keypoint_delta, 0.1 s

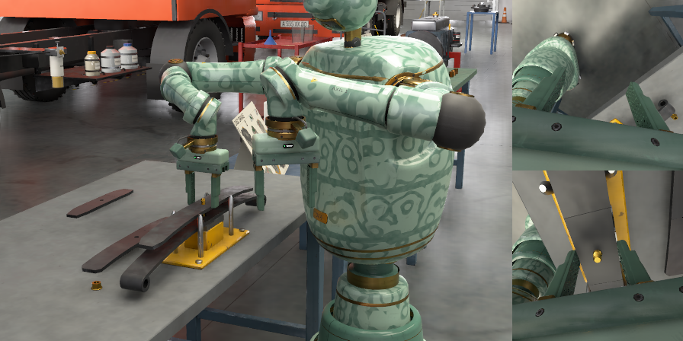R -122 504 1687, -1 100 0, -92 -1 39, 49. L 52 391 1304, 1 100 1, -99 1 -15, 79. Base. Camera 619, 0 25 97, 100 0 0

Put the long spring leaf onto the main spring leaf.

R500512500491499505510499498 L500500500 B500500500
